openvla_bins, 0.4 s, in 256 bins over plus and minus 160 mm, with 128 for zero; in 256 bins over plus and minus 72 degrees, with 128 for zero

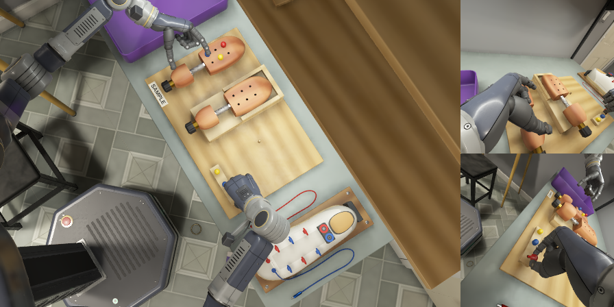R 16 114 1284, -1 16 99, -56 -82 13, 2, tips 15 34 124, 16 58 125, 7 44 70, -10 40 62, -21 39 56. L -108 -258 1251, 32 83 45, -92 39 -7, 59, tips 15 4 125, 15 -97 125, 6 -44 74, -10 -40 66, -21 -39 60. Base. Camera 1329, 1 -16 -99

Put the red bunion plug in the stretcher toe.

128 127 119 128 128 128 0 128 128 128 128 128 128 128 128 125 128 129 126 128 129 125 128 128 128 128 128 128 157 128 128 128 128 128 128 128 128 128 128 128 128 128 128 128 128 128 128
